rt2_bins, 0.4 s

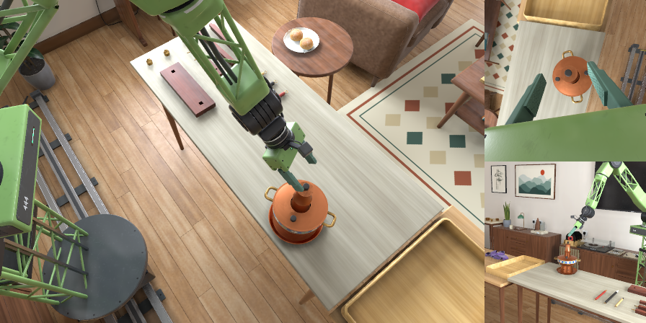R 887 -140 333, 46 -37 -81, -63 -77 -1, 76. Camera 676 -482 1109, 7 47 -88, 98 -21 -3

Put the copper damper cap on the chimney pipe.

0 120 134 140 128 128 128 60
